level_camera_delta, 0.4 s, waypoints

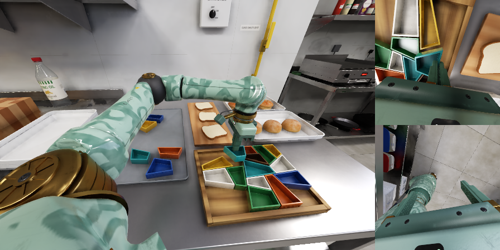R 398 217 -185, 0 100 0, 63 0 -77, 110. L 178 343 365, 0 100 -1, -4 1 100, 3. Base. Head 50 34. Camera 1304, 0 56 83, 100 0 0

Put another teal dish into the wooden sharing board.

R500500500 L499510503499501500497 B500500500
